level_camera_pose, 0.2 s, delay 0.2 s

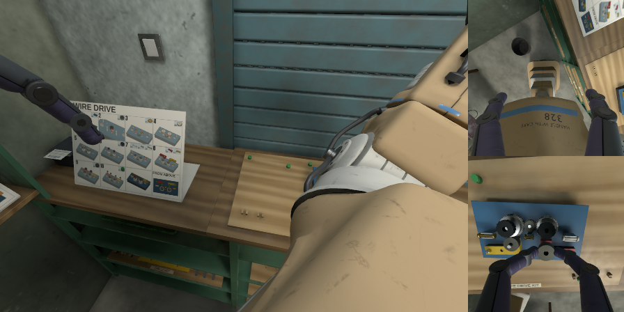R 422 442 406, 0 100 0, 96 0 -28, 22, tips 0 -20 146, 0 19 146. L -189 106 102, 0 100 0, 58 0 81, 126, tips 0 75 146, 0 -74 147. Base. Head -54 40. Camera 543, 0 65 76, 100 0 0
R606610352500600500596500472022t500500500i500500500 L453526276500600500558500581126t500500500i500500500 B500500500 E500500

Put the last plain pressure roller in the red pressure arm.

R605612352500600500596500472008t500510497i500485494 L453527276
